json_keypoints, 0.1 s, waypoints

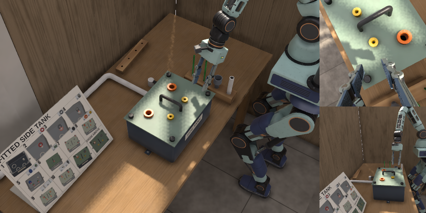R 333 303 218, 9 33 -94, 97 -24 1, 44. Base. Camera -113 1239 1324, 36 -52 -78, -82 -57 -1
{"arm": {"points": [322.4, 263.0, 330.7, 301.8, 310.1, 217.6, 363.8, 295.0, 218.1]}, "base": [0.0, 0.0, 0.000]}

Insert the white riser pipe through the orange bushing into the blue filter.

{"arm": {"points": [318.8, 241.8, 334.5, 290.1, 281.1, 220.2, 353.8, 276.2, 220.4]}, "base": [0.0, 0.3, 0.000]}
